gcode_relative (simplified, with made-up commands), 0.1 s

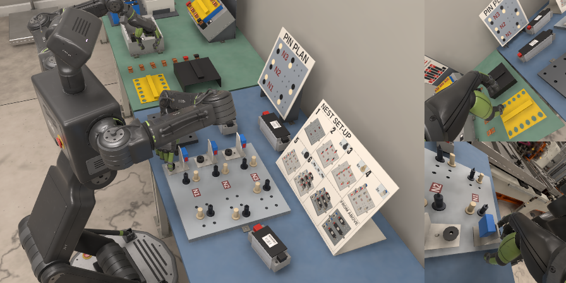R 280 -77 27, 4 -4 -100, -72 -70 0, 43, tips 15 7 124, 15 87 125, 6 43 74, -10 41 66, -21 39 60. L 445 375 220, 0 -1 -100, -94 35 -1, 34, tips 15 -23 124, 24 -72 125, 6 -71 125, -10 -40 66, -21 -39 59. Base. Camera -232 -1076 1174, 41 60 -69, 82 -57 0

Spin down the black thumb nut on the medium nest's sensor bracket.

T1 G91 G1 X-1.3 Y7.0 Z-0.1 A0.0 B0.0 C0.0 S31.6
T2 G91 G1 X-0.1 Y-0.4 Z0.2 A0.0 B0.0 C0.0 S34.1
